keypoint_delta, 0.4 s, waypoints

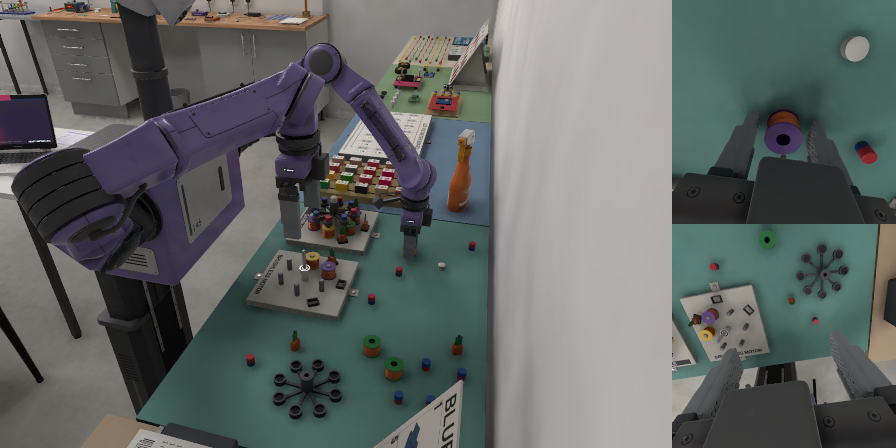R -61 423 710, 0 100 0, -26 0 -96, 94. L 186 711 1026, 0 100 0, -27 0 -96, 52. Base. Camera 732, 0 53 85, 100 1 0

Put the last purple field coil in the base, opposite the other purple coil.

R500500500 L499499499509500528493500473 B500500500
